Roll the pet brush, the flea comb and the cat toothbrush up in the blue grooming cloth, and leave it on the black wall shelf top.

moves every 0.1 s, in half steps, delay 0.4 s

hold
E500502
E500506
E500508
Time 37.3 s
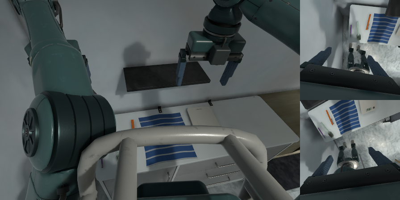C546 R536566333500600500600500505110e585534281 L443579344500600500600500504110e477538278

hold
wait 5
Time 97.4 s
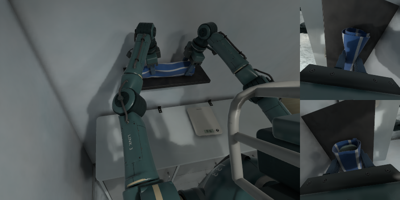C546 R549620419477597509518513403055e603593358 L510617413518597517482487597024e488590335

R502502500
hold
hold
hold
hold
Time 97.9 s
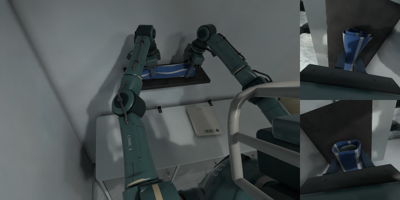C546 R549621418477597506519510402055e603594358 L510619412519597514481489598024e488592335

hold
R502502500 L498502500
R502504500500500500514 L498504500500500500514
hold
hold
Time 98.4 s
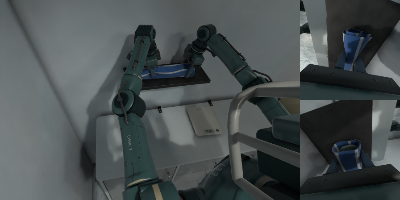C546 R549621418477597506519510402055e603594358 L510619412519597514481489598024e488592335

R498500500
hold
hold
hold
hold
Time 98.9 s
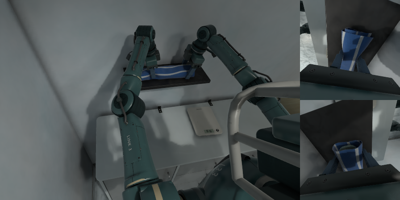C546 R549622418477597506518510402069e604594358 L510619412519597514481489598038e487592335

R500498500 L500498500
R500490498502500500500 L500490500
R501478496 L501478496502500500500
R502460492506500501500 L504460493506500501500
R503446486508500502500 L503448486508500502500
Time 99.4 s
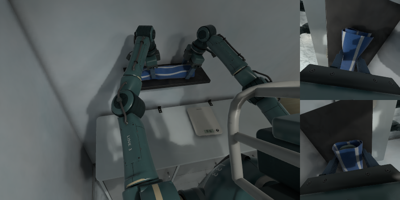C546 R549622418477597506519510402069e603594358 L510619412519597514481489598038e487592335

R506444473508500500500 L506444473508500502500
R509450455506500501500e544496505 L509450455506500501500
R512462431504500501500e564502505 L512462431504500501500e437510479
R516472411504500501500e579498502 L516472411504500501500e421504468
R519480398e584486497 L519480398e417488457
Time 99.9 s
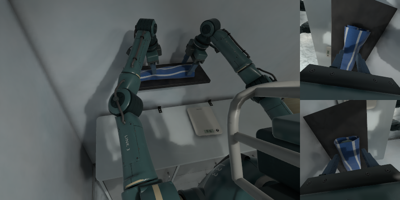C546 R549613416477597511519515403069e606592358 L511610410518597518482485597038e486590334

R520482392500500500500e584472490 L522482390502500498500e422474450
R520484390500500500500e577458483 L522484392e433462448
R519486396e568452477 L521484396e445454448
R517490416e551458478 L517488416e462458456
R512492441500500502500e529474486 L512492441500500500500
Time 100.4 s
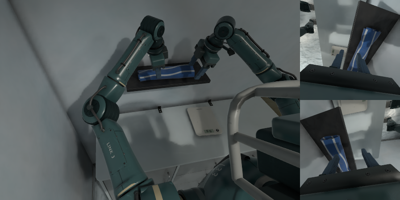C546 R554603392476596516518520404069e627589358 L515601385517596524481479596038e464588324

R504496470 L506496471
R500498490
L500500500
hold
hold
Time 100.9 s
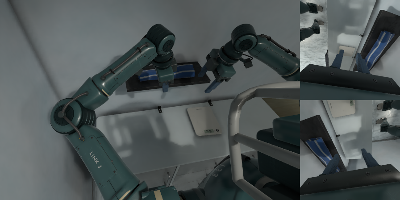C546 R558600373476595517518522404069e639581354 L519598366516596525482479596038e455580315

hold
hold
hold
hold
hold
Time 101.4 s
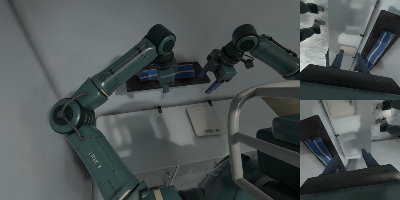C546 R558601373475596516518521404069e639581354 L519598366517596524481479596038e455580315

hold
hold
hold
hold
hold
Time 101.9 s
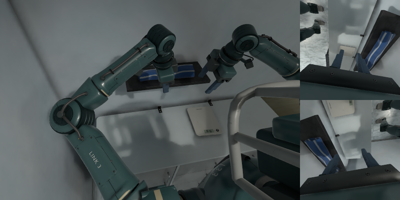C546 R558601373476596516518521404069e639581354 L519598366517596524482479596038e455580315

hold
hold
hold
hold
hold
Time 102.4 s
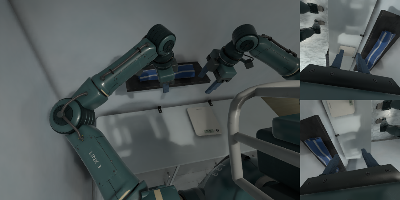C546 R558601373476596516518521404069e639581354 L519598366517596524482479596038e455580315

done
